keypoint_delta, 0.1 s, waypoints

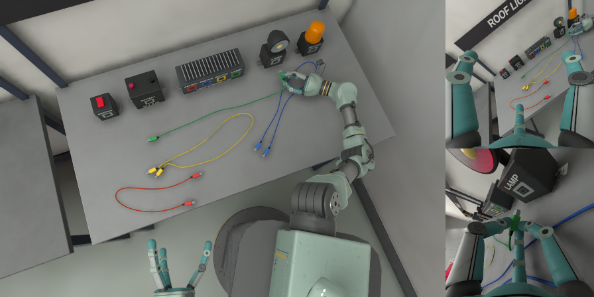R 275 1098 588, -89 25 39, 24 97 -5, 6, tips 0 -23 146, 5 2 146, -6 2 147. L -105 767 -54, -6 20 98, 100 1 6, 142, tips 0 82 147, 71 -41 147, -71 -41 147. Base. Camera 1129, 2 97 25, 100 -2 0

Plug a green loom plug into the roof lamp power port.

R487500532498492501503510500t500517492i477488482m524488482 L500500500500500501500500501 B500500500
